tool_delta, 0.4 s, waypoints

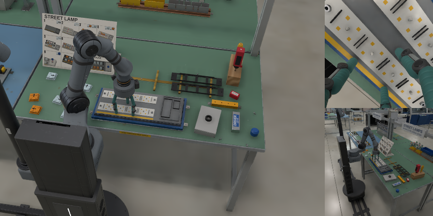R -138 1395 1183, 0 100 1, 15 -1 99, 84. Base. Camera 1453, 3 76 65, 100 -3 0

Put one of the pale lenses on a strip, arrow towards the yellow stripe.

R543503459504501489480
